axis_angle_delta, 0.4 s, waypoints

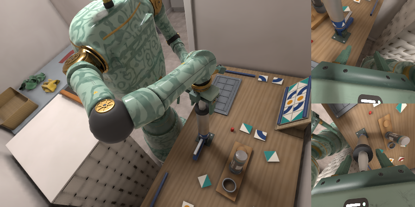R 414 -112 323, 1 -1 -100, 95 -31 1, 72. L 273 1 140, 13 -75 -65, -99 -17 0, 68. Base. Camera 546 -448 843, -48 43 -77, 85 46 -27

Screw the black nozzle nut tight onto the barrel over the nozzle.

right position: 0.0 0.0 0.0; rotation: 0.00 0.01 1.00 50.5
left position: 0.0 0.0 0.0
base: 0.0 0.0 0.0
